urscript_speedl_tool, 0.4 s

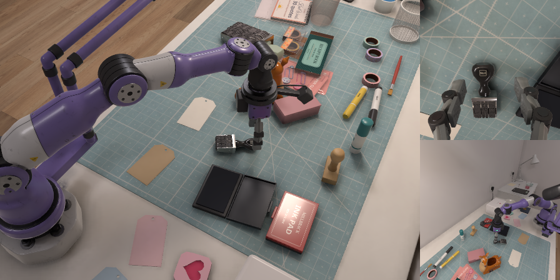R 100 657 557, 2 100 -1, 5 -1 -100, 54. Camera 715, 0 77 63, 100 0 0

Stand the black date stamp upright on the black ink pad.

speedl(in_tool([-0.005, -0.016, 0.003, 0.01, -0.04, 0.13]), a=5)
rq_move(87)
